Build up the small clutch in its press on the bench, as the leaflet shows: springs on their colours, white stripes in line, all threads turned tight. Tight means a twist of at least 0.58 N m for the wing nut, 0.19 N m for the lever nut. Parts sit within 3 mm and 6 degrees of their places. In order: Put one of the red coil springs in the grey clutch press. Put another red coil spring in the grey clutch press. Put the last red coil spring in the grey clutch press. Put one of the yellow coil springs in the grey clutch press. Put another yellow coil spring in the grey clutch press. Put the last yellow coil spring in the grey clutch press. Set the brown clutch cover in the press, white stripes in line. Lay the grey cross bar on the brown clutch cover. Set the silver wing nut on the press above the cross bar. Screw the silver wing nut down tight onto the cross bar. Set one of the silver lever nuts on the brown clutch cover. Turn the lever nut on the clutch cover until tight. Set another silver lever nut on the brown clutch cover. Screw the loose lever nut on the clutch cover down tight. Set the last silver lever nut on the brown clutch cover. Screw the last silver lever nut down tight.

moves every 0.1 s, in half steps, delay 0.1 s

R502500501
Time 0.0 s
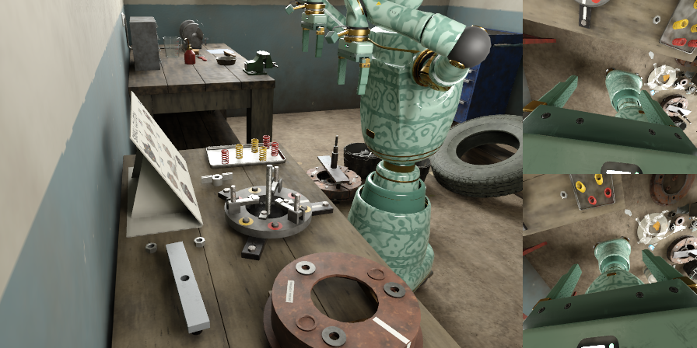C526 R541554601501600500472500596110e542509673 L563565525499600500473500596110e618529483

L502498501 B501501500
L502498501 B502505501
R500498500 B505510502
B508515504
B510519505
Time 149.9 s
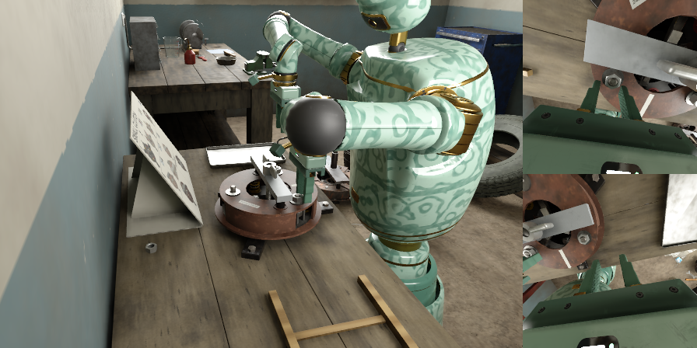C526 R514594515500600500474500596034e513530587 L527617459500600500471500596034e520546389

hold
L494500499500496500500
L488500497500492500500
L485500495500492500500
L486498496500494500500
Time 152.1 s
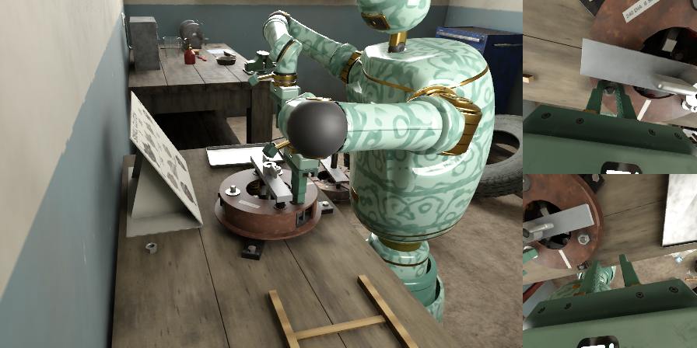C526 R514594515500600500474500596034e513530587 L523617458500600500473500596033e521547387

L500500500
L500488500
L498466499499502502500
L488442501501506503506e511464496
L472420503500512504500e513454499
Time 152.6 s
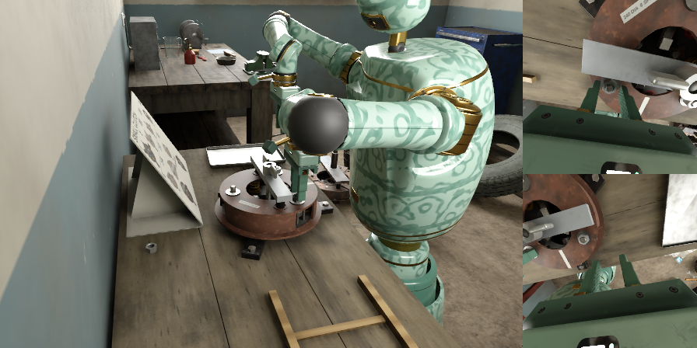C526 R514594515500600500474500596034e513530587 L523614458499600500475500597034e521544387

L450414504498516505500e511454500
L429426503498518505500
L410442501499518506500
L401458497499518508500
L397474491499518508500
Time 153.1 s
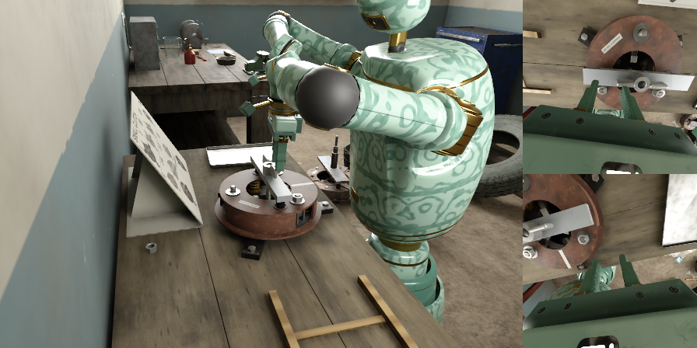C526 R514594515500600500474500596034e513530587 L507594459495600500489500599040e523535388

L392484487499518508500
L393494480499518508500
L392504476500518509500e484540511
L396512473500518509500e481552513
L399522470500518509500e483550514
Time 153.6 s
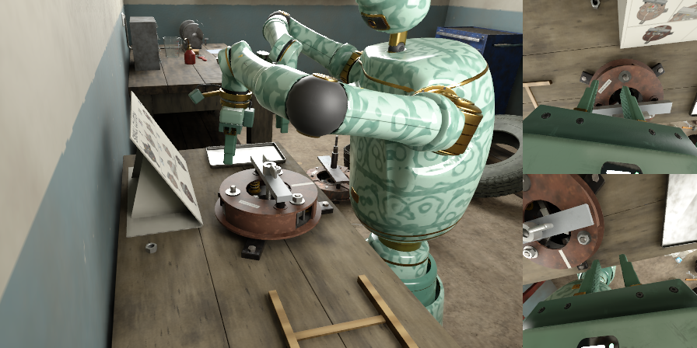C526 R514594515500600500474500596034e513530587 L479590455489599501507500600040e520540391

L400532464500518509500
L403538461500518509500
L410548462500518509500
L417558461500518509500
L427570463500518509500
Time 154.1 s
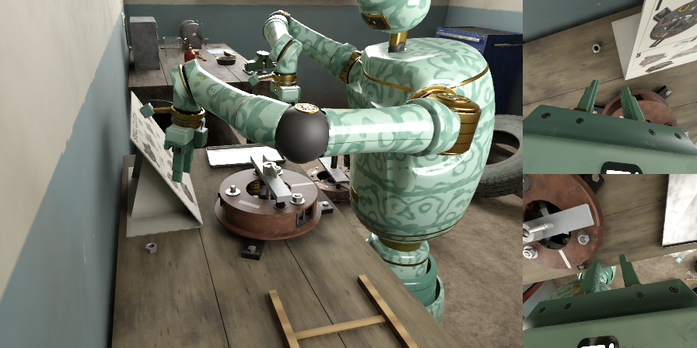C526 R514594515500600500474500596034e513530587 L452598446483598505524499597040e516553396

L437580465500518509500
L451590472500518509500
L467598481502518510500
L481588489501514507500
L492566494500508504500
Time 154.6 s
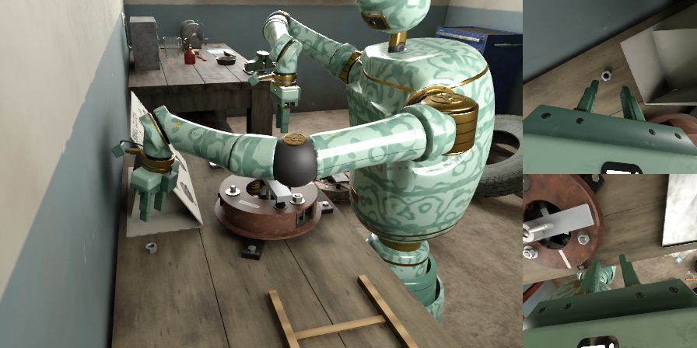C526 R514594515500600500474500596034e513530587 L437620438478597510540500592040e514568401

L498536499500504504500
L502516501
hold
hold
hold
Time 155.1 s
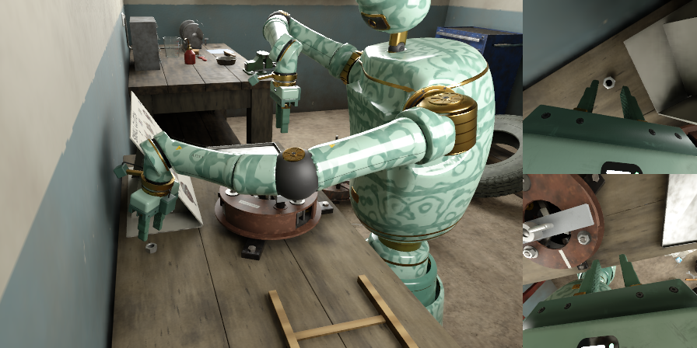C526 R514594515500600500474500596034e513530587 L436629437476596511543500590040e515573402

L500510500500498500500
L497520501
L499536502500498500500
L499546502500498500500
L500538500
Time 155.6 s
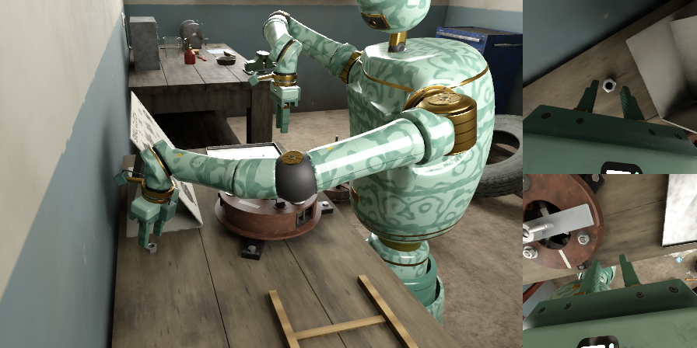C526 R514594515500600500474501596034e513530587 L435635437476597511542500591040e515576404

L500522500
hold
L502502501
hold
L501500498500498500460
hold
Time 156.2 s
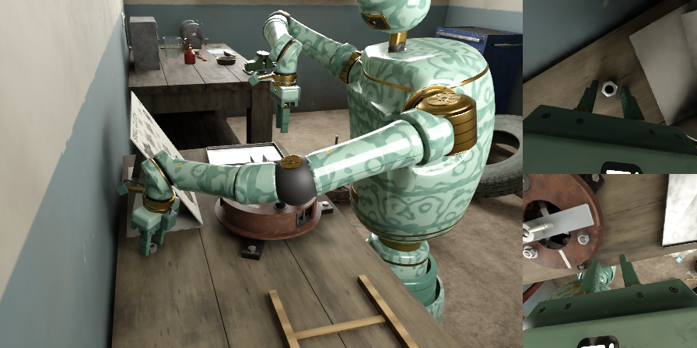C526 R514594515500600500474500596034e513530587 L435640437476597511542500591040e515579406

hold
L502498501
L502494501
L502478501
L503456503
